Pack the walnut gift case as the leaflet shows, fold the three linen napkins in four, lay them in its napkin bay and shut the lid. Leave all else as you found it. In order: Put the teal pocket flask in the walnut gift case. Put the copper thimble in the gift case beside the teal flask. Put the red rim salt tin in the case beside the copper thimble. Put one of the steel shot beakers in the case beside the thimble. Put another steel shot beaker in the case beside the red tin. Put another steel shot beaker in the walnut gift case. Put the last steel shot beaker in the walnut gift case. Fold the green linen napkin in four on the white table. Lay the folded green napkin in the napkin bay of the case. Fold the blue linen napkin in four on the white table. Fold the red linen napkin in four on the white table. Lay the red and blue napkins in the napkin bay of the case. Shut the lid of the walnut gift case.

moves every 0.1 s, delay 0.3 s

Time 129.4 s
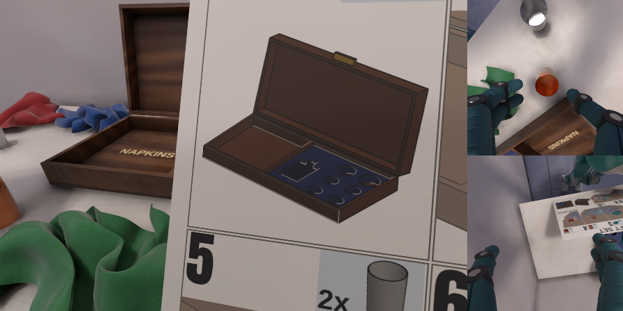C528 R608431246500600501404500530126t500425646i512574647m488574647e594403178 L428526300500600500443500582061t500539646i512461646m488461646e368446261 E517529

L499505502
L498511502
L498515503
L499517502
L500516501
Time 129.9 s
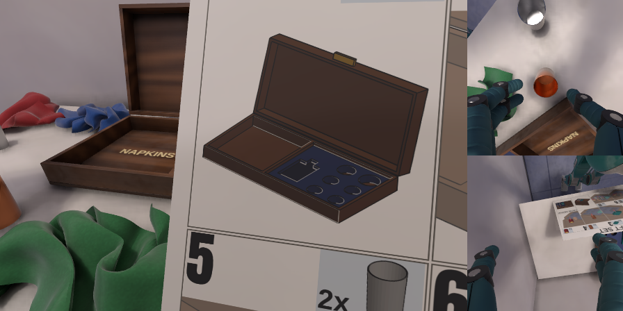C528 R608431246500600501404500530126t500425646i512574647m488574647e594403179 L428529301500600500443500582061t500539646i512461646m488461646e368447262 E517529

L500513500
L500508500
L500504500
hold
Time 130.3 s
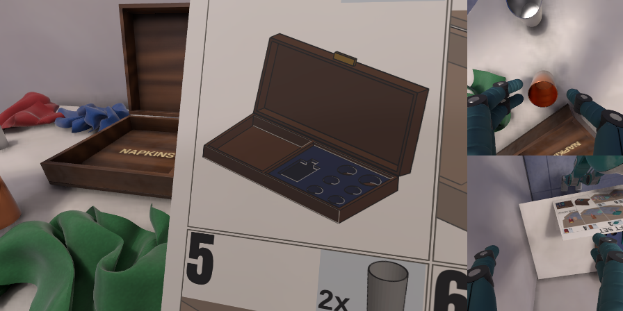C528 R608431246500600501404500530126t500425646i512574647m488574647e594403178 L428535301500600500443500582061t500539646i512461646m488461646e369449264 E517529

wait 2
Lt500492500i500508500m500508500
Lt500488500i500512500m500512500
Lt500488500i500512500m500512500
Lt500496500i500504500m500503500
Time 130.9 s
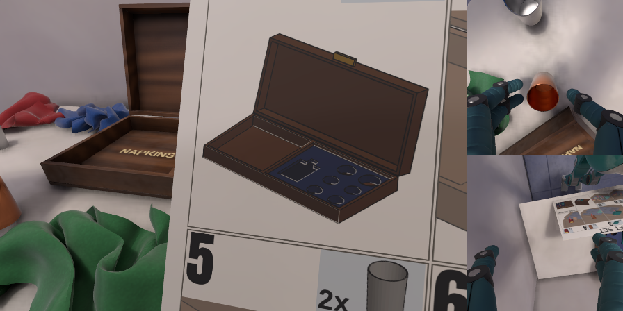C528 R608431246500600501404500530126t500425646i512574647m488574647e594403178 L428536301500600500443500582060t500539646i512462646m488462646e369449264 E517529

Lt500496499i500503500m500503500
Lt500492498i500505499m500506499
Lt500488497i500508498m500509498
hold
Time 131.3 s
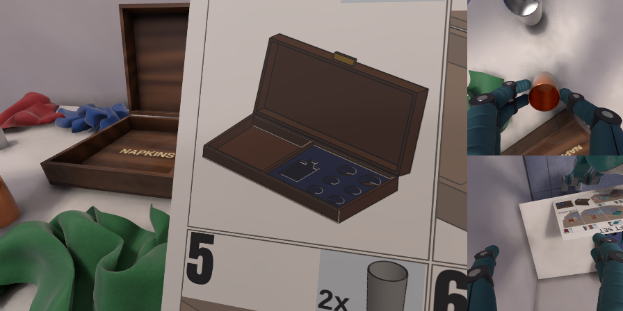C528 R608431246500600501404500530126t500425646i512574647m488574647e594403179 L428536301500600500443500582039t500528646i512473646m488472646e369449264 E517529

Lt500490497i500508498m500510498
Lt500490497
hold
hold
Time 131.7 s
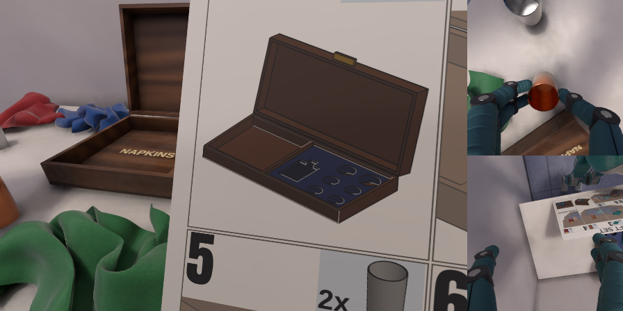C528 R608431246500600501404500530126t500425646i512574647m488574647e594403179 L428536301500600500443500582034t500525645i512475646m488474646e369449264 E517529

L500496500
L500492500
L500484500
L501477500
L503469501
L506465503
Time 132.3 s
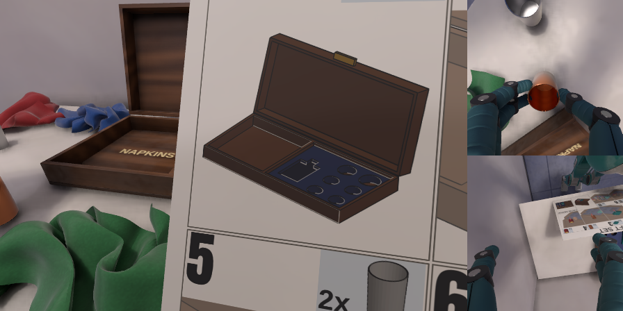C528 R608431246500600501404500530126t500425646i512574647m488574647e594403178 L427534301500600500443500582034t500525645i512475646m488474647e369448263 E517529

L516468508
L526475514e514496524
L535485519
L540493521
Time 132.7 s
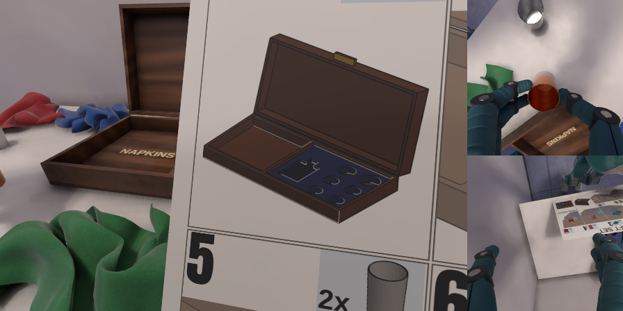C528 R608431246500600501404500530126t500425646i512574647m488574647e594403179 L429521302500600500443500582034t500525645i512475646m488474647e369446263 E517529

L542500521
L543500522
L543500522
L543500522
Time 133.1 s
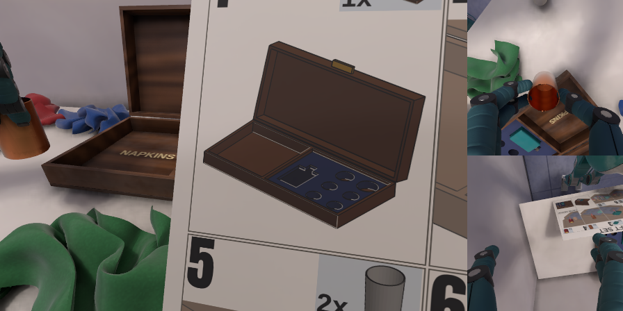C529 R608432247500600500405500530126t500425646i512574647m488574647e593404179 L445516312500600499443501582034t500525645i512475646m488474647e380447281 E517529

L543500521e539502528
L542500521
L542500522501500500500
L542499522
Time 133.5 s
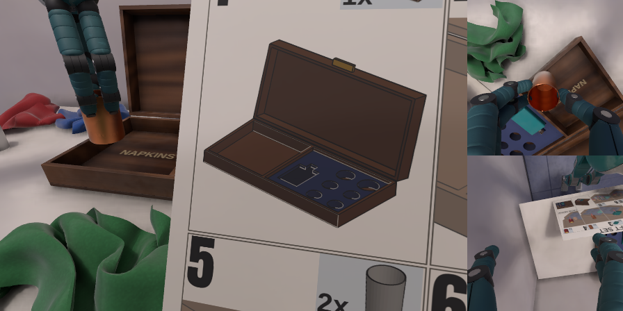C529 R608432247500600501405500530126t500425646i512574647m488574647e593404179 L464516321500600499443501582034t500525645i512475646m488474647e397450295 E517529

L543500521
L543500521
L543500522
L542500522
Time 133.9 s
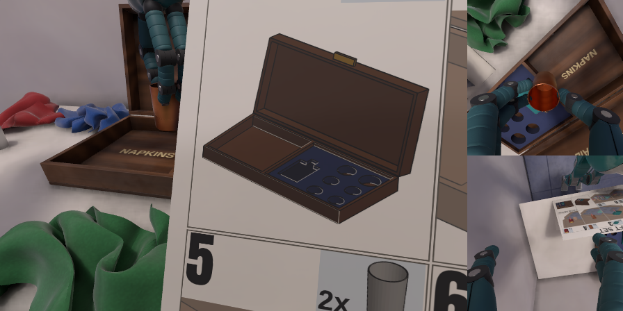C528 R608431246500600501404500530126t500425646i512574647m488574647e594403178 L482515329500600499443500582034t500525645i512475646m488474647e416451301 E517529

L542500521
L542500521
L540501520
L536504518
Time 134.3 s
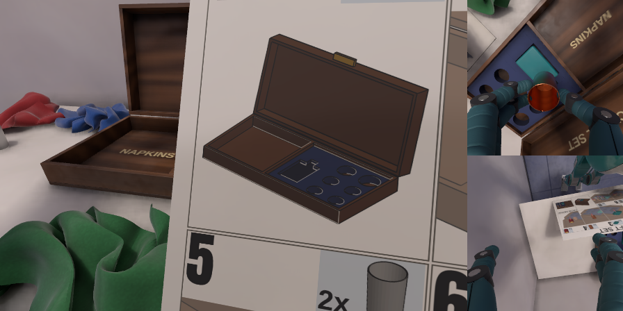C528 R608431246500600501404500530126t500425646i512574647m488574647e594403178 L501515338500600499443501582034t500525645i512475646m488474647e437454305 E517529

L524511513
L512517507
L504516503
L501511501
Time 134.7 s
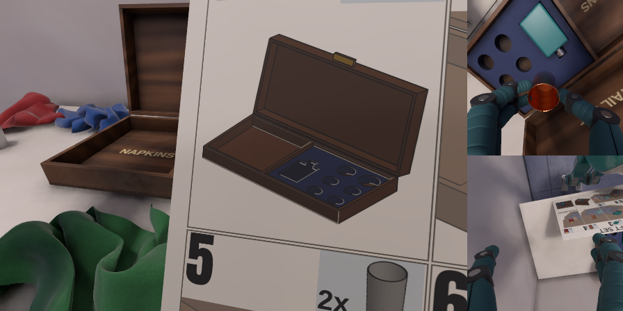C528 R608431246500600501404500530126t500425646i512574647m488574647e594403178 L517516346500600499443501582034t500525645i512475646m488474647e457458303 E517529

hold
L500502500
hold
hold
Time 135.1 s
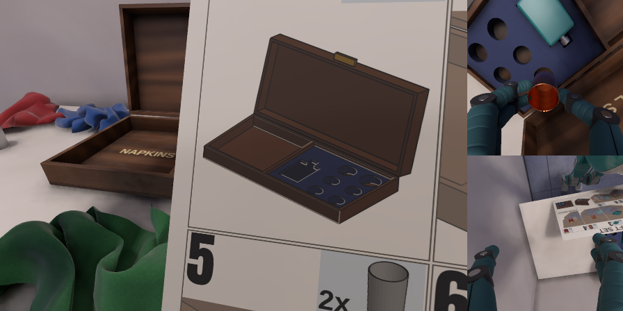C528 R608431246500600501404500530126t500425646i512574647m488574647e594403178 L519522347500600500443501582034t500525645i512475646m488474647e459461303 E517529

L500503500
L501506500
L502510500
L502511500
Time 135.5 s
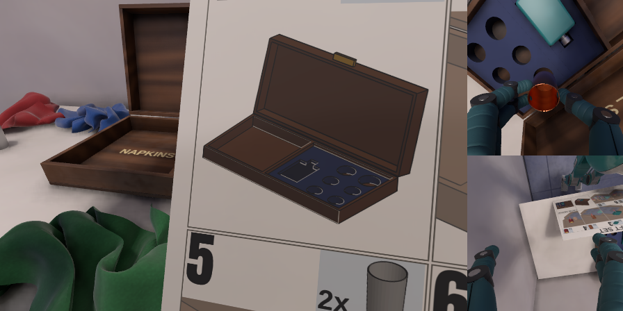C528 R608431246500600501404500530126t500425646i512574647m488574647e594403178 L519523347500600500443500582034t500525645i512475646m488474647e459461303 E517529

L501512500
L500511499
L500510499
L500509500
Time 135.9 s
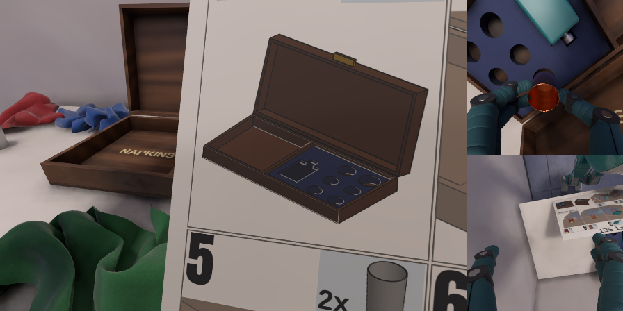C528 R608431246500600501404500530126t500425646i512574647m488574647e594403178 L520528347500600500443500582034t500525645i512475646m488474647e460463303 E517529

L500510500
L500510500
L500509500
L500506500
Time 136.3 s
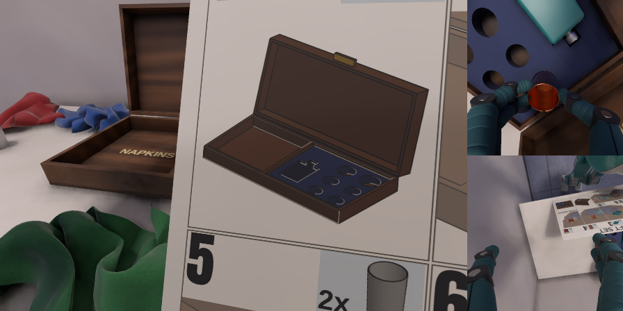C528 R608431246500600501404500530126t500425646i512574647m488574647e594403178 L520532347500600500443500582034t500525645i512475646m488474647e460466303 E517529

L500503500
hold
hold
L500502500t500495499i500503500m500505499
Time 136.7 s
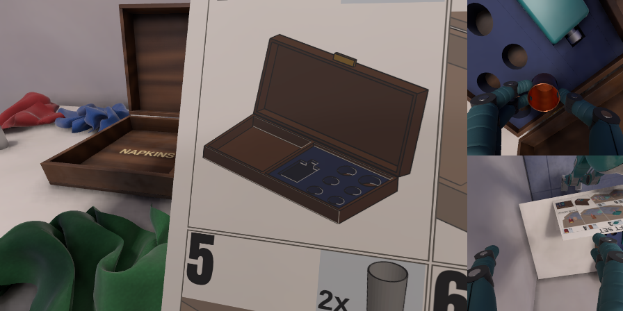C528 R608431246500600501404500530126t500425646i512574647m488574647e594403178 L520534347500600500443500582034t500525645i512475646m488474646e460467303 E517529

Lt500500501i500500501m500500501
Lt500501500i500498500m500498500
Lt500502500i500497500m500497500
Lt500503499i500496499m500496499
Lt500509500i500493500m500493500
Lt500508500
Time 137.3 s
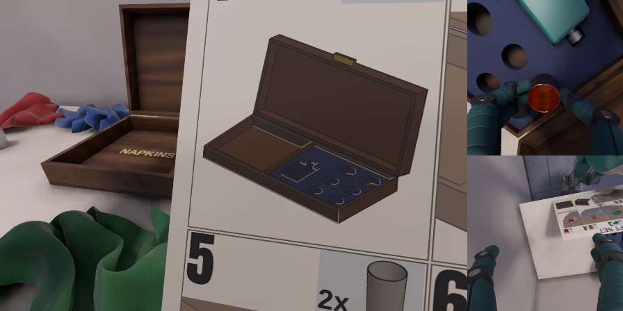C528 R608431246500600501404500530126t500425646i512574647m488574647e594403179 L520535347500600500443500582037t500527646i512473646m488472647e460467303 E517529

hold
Li500498500
hold
Li500499500
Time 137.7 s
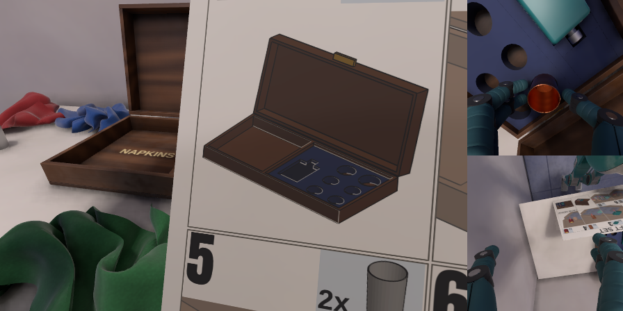C528 R608431246500600501404500530126t500425646i512574647m488574647e594403178 L520535347500600500443500582051t500535646i512467646m488466647e460467303 E517529

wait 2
L500497500t500505500i500494500m500495500
L500492500
L500485500
L500479500
L497474500
